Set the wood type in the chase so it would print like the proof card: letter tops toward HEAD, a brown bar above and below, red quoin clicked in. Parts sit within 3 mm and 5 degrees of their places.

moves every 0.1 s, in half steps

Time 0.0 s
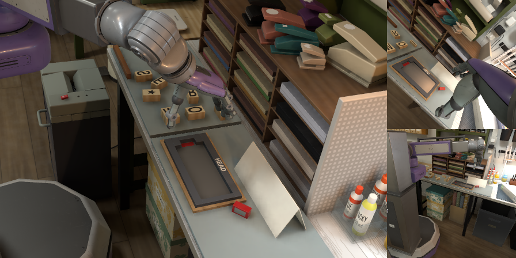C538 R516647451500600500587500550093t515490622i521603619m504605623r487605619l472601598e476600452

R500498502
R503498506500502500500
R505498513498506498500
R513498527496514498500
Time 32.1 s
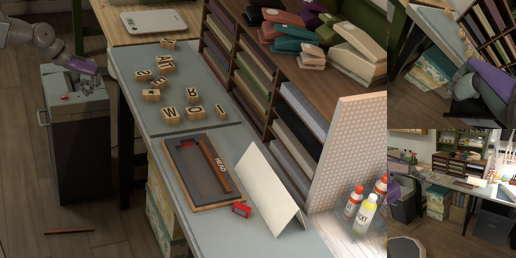C538 R441719568511599489593493535000t516541622i517553620m507535581r492530571l483531563e391661547

R500542498t499502500i499504502m500502506r500502506l499501508e500542502
R500542498t499503500i500502501e498544500
R500538500r500501505e500540500
R500534500i500497499e498538500
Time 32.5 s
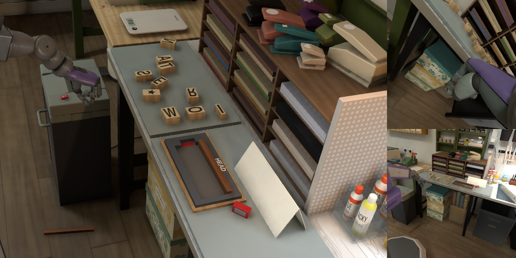C538 R441729568511599489593493535000t516541623i517555621m507537585r492531578l482532570e391670547

R500534498t499505498i500498499m500500502e500536500
R500540498t500507497i501496499m500498499r500499497l501500498e500542498
R500540498m500498497r500499496l501499497e500542498
R500540498m500498496r500499496l501499496e500542500
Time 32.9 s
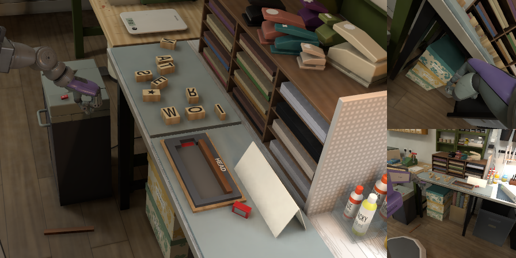C538 R441737568511599489593493535000t516541622i518553620m506536584r492531576l482531568e391679547

R500540498i500498499m500498496r500499496l501500497e500542500
R500542500t500507498i500497499m500498496r500499496l501500497e500544500
R500540500r500499496e500542500
R500538498m500498497r500500497e500540500
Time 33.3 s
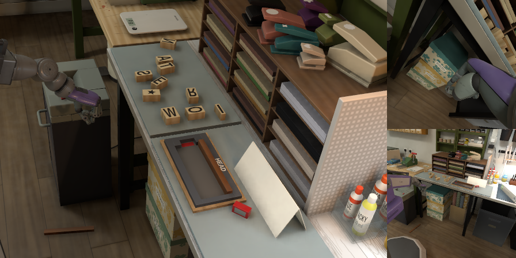C538 R441747568511599489593493535000t516542622i517554620m506535581r492530572l483531564e391688547

R500542498e500544498
R500542500m500498497r500500498l501500500e500544500
R500542500e498544502
R498538498e500540500
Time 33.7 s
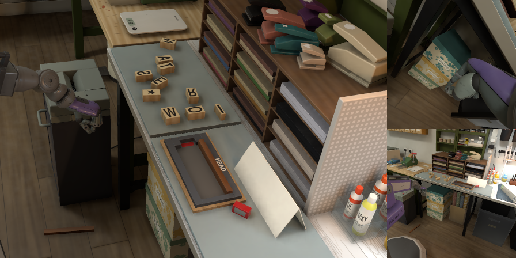C538 R441756568511599489593493535000t516542622i517554620m506535581r492530571l483531563e391698547

R500540498e500542500
R500542498e500544500
R500542500e500544500
R500542500e500544500
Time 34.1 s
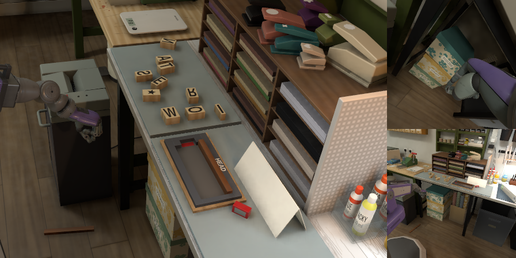C538 R440766568511599489593493535000t516542622i517554620m506535581r492530571l483531563e391707547

R500542498e500542500
R500538498e500538500
R500534500e500536500
R500534500e500536500
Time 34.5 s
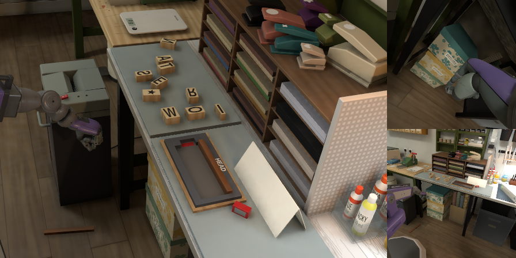C538 R441774568511599489593493535000t516542622i517554620m506535581r492530571l483531563e391716547

R500532498e500534500
R500538498e500540500
R500542500i500497499e500544500
R500540500e498542502
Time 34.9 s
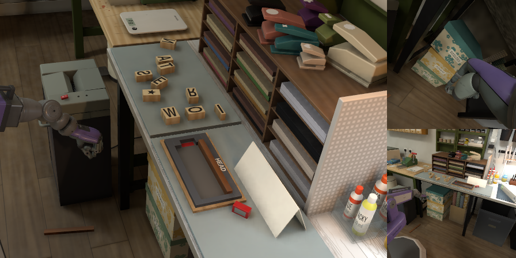C538 R441783568511599489593493535000t516542622i517554620m506535581r492530571l483531563e391724547

R500538498t500506498e500540500
R500540498e500542500
R500538500e500540500
R500532500e500534500
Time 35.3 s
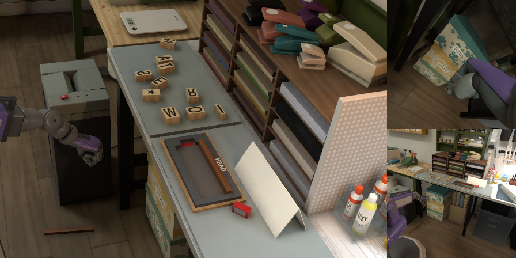C538 R441792568511599489593493535000t516542622i517554620m506535581r492530571l483531563e391733547

R500526498e500530500
R500522498e500524500
R500514500i501498499
R500506500
